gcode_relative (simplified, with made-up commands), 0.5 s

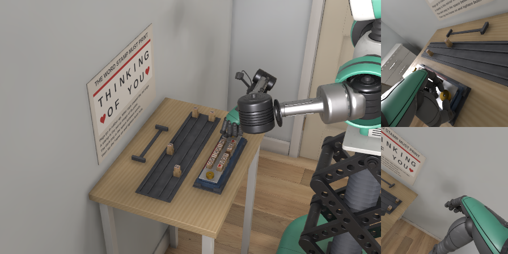R 442 -179 1278, 0 0 -100, 100 0 0, 96, tips 15 -12 123, 21 106 124, 4 106 125, -13 107 122, -28 104 102. L 425 114 874, 1 3 -100, -51 -86 -3, 9, tips 18 -30 106, 18 -65 107, 6 -44 70, -10 -40 62, -21 -39 56. Base. Camera 45 1426 1939, 30 -74 -60, -92 -38 0

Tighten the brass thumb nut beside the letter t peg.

T2 G91 G1 X1.7 Y1.2 Z-0.5 A-0.1 B0.0 C-29.5 S0.0
T2 M100 (thumb) 0.8 -3.0 -0.7
T2 M100 (index) 0.0 1.4 0.0
T2 M100 (middle) 0.0 -0.1 -4.2
T2 M100 (ring) -0.4 -0.4 -2.9
T2 M100 (little) -0.7 -0.7 -3.4
